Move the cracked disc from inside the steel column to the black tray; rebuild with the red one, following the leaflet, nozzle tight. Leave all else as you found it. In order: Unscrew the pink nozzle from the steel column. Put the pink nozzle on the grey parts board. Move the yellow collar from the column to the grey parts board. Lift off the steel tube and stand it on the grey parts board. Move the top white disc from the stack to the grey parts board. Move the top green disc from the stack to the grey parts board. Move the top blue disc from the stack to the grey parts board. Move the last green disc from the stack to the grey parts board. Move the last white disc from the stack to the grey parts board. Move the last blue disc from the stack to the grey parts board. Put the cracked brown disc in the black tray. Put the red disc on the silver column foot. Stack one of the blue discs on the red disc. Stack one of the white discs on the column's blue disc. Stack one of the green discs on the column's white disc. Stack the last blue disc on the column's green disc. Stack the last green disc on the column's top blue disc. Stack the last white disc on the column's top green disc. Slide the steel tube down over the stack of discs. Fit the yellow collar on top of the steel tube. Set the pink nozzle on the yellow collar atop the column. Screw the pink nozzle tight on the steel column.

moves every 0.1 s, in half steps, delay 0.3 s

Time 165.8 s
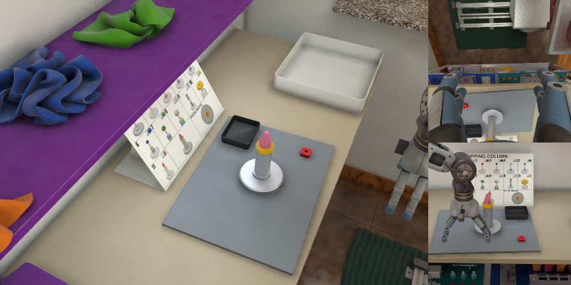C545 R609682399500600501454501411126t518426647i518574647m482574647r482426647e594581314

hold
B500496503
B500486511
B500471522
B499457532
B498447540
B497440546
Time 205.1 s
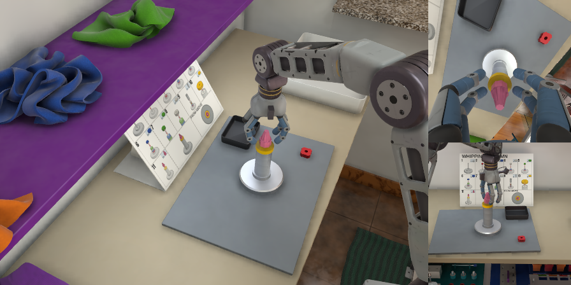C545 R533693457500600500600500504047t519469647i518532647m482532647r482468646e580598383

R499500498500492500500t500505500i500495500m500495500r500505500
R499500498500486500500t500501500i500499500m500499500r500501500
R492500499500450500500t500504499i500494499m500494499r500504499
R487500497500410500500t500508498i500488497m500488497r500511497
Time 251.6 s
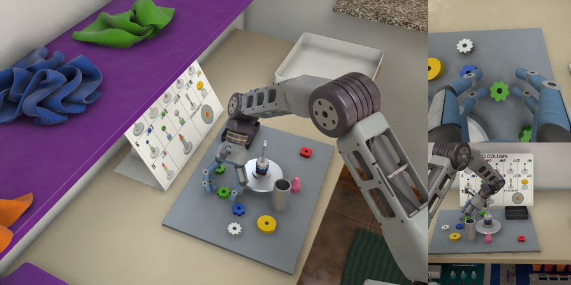C545 R503729435474580445409500542060t518461647i518537647m482533645r482467645e562625406

R515428509i500506500
R527420514r500497500
R535422518
R546424524
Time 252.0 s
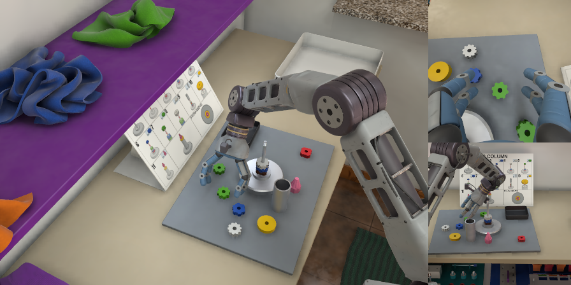C545 R503721436474580445409500542088t518448647i518552647m482551647r482448647e564621404

R554426531
R561430533
R565434535
R568438535
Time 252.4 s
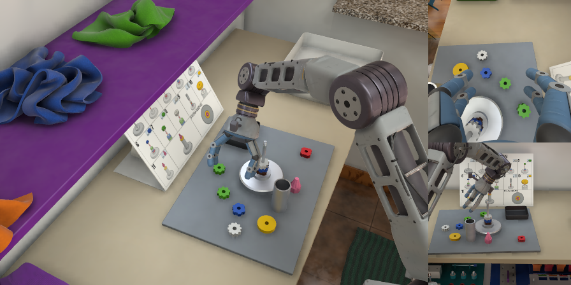C545 R511704439474580446409500542092t518446647i518554647m482554647r482445647e571614401

R565448535
R549474525
R530500514
R512510505
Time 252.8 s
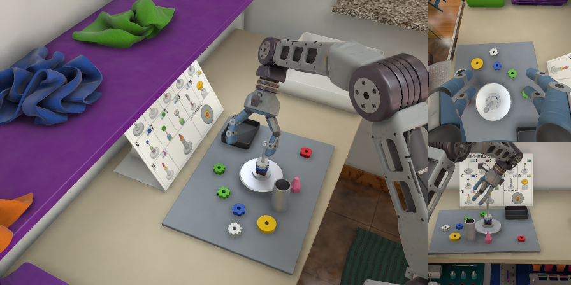C545 R524690447474580446409500542092t518446647i518554647m482554647r482445647e579610400

hold
R500502500
hold
hold
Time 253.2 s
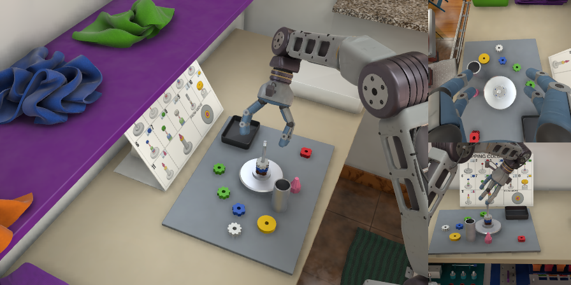C545 R532688450474580445409500542092t518446647i518554647m482554647r482445647e583610402

R500520500t500506500i500497500m500498500r500503500
R500542500t500509500i500493500m500494500r500506500
R500564500t500511500i500490500m500491500r500509500
R499574498t500508500i500489500m500489500r500511500
R500582500t500505500i500489500m500489500r500512500
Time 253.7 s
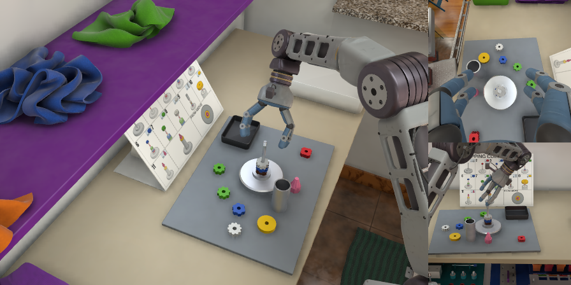C545 R532691450475580445409500542088t518449647i518553647m482553647r482447647e582610402

R500576500t500503500i500489500m500489500r500512500
R500560500t500504500i500488500m500489500r500511500
R500540500t500506500i500488500m500488500r500511500
R500520500t500509500i500488500m500488500r500512500
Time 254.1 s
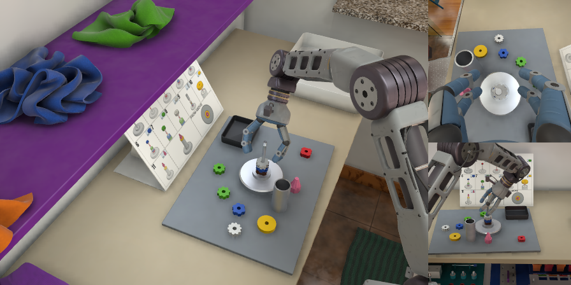C545 R532706450475579445409500542065t518459647i518540647m482541647r482460647e581615406

Rt500510500i500495500m500494500r500505500
Rt500511500i500495500m500495500r500505500
Rt500502499i500496499m500495499r500504499
Rt500508497i500483494m500483494r500517494
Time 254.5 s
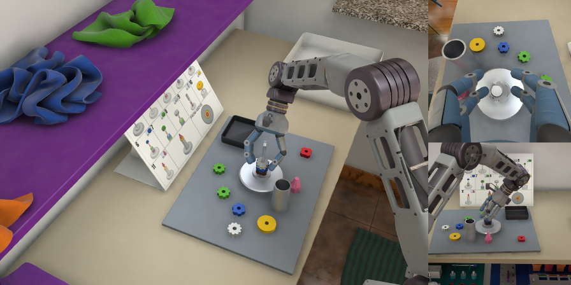C545 R532714450474580445409500542046t518465647i518528647m482529647r482471647e579618409

R500496500t500516493i500472487m500470487r500530487
R500484500t500523491i500467483m500462481r500539481
R500468500t500516494i500479489r500537482
R500448500t500490506i500523511m500499501r500501501
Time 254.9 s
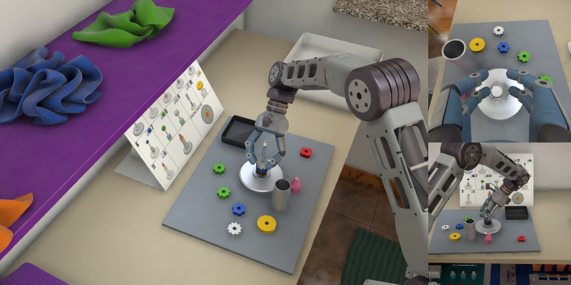C545 R532714450474580445409500542022t518477645i518515643m482524646r482476646e579618409

R500434500
R500426500
R498424501r500503500
R498426501i500503500m500496499r500504500
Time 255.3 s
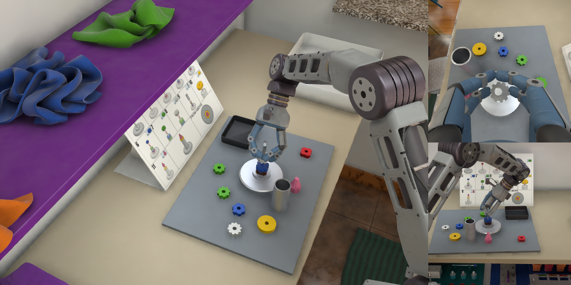C545 R532705450474580445409500542007t518484644i518507642m482525647r482475646e580615407

R501428502m500496499r500505500
R504428502m500495499
R510432502r500506499
R532472507r500506498
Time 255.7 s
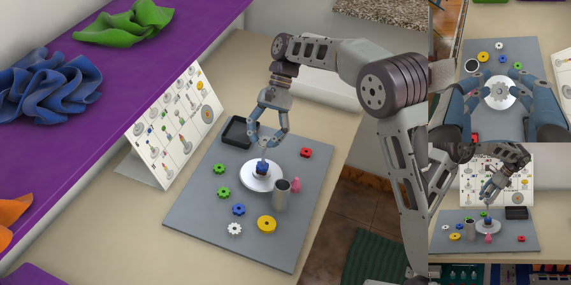C545 R532690450475580446409500542028t518478647i518522647m482525647r482474648e582611402

R554520512m500494499r500507498
R564558515r500507498
R563574513m500493498r500507498
R561582512m500492498
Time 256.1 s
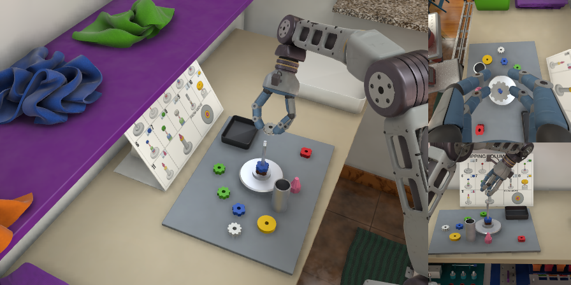C545 R537680451474580446409500542028t518478647i518522646m482525647r482475648e585608400

R561584512
R560584513m500491497r500507497
R557584513r500508497
R553584511m500491497
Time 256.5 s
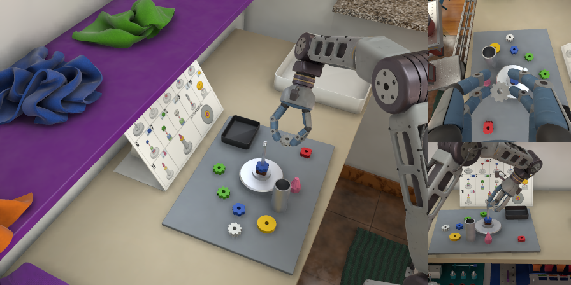C545 R550696454474579445409500542028t518478647i518522646m482525647r482476647e590610404

R546584509m500491497
R532580507m500490497r500509498
R518574503
R508556501r500510497
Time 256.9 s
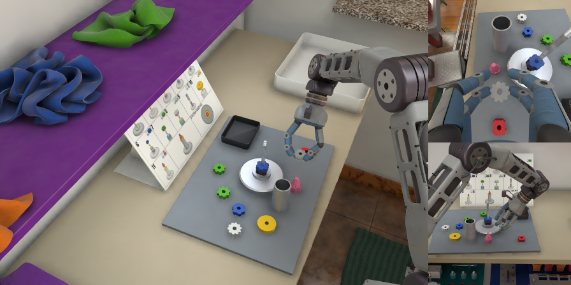C545 R562714457474579445409500542028t518478647i518522646m482524647r482476647e594615411

R503536500m500490497
R500516500m500489497r500511497
R500506500
hold
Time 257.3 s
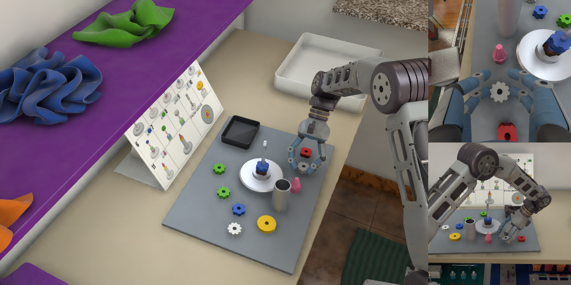C545 R565728458474579445409500542028t518478647i518522646m482524647r482476647e595622417

Rm500488497r500512497
hold
Rt500497500i500502500m500490497r500510497
R500498500t500494500i500506500m500494498r500506498
R500496500t500491500i500509500m500498498r500501498
Rt500490500i500511500m500503499r500496499
Rt500489500i500511500m500509499r500491500
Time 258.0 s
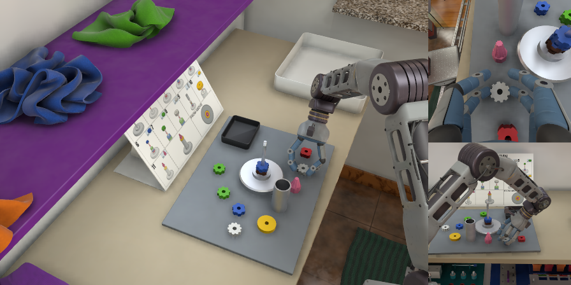C545 R565729458475580445409500542028t518478647i518522646m482524647r482476647e595623418

Rt500489500i500512500m500515500r500485500
R500496500t500489500i500512500m500517501r500483501
R500480500t500489500i500512500m500516501r500484501
R500462500t500489500i500512500m500514501r500486501
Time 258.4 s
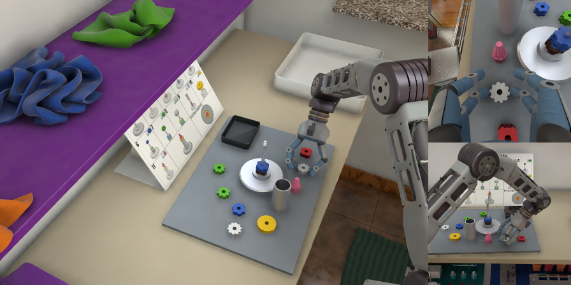C545 R565729458475580445409500542052t518465647i518534647m482528646r482472646e595623418

R498442501t500491500i500510500m500511500r500489500
R494430499
R489422499
R485420497
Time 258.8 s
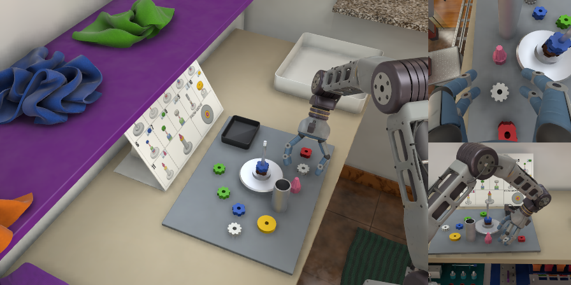C545 R565725458475580445409500542081t518451647i518548647m482547647r482452647e595621416

R478420495m500501500
R469422494
R454426491
R441432489
